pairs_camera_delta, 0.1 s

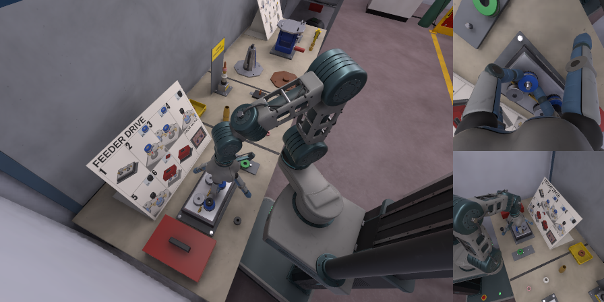R -20 116 747, -8 57 82, -42 73 -54, 33, tips 0 -26 156, 109 0 150, 0 26 157, -105 0 153. Base. Camera 1529, 7 -57 -82

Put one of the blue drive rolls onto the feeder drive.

position x=+0 y=+0 z=+1 rotation rx=+0.0 ry=-0.1 rz=+0.0 grip=-15 thumb thumb_x=+0 thumb_y=+3 thumb_z=-1 index index_x=+0 index_y=+0 index_z=+0 middle middle_x=+0 middle_y=-7 middle_z=-4 ring ring_x=+0 ring_y=+0 ring_z=+0 | base forward=+0 left=+0 turn_left=+0.0
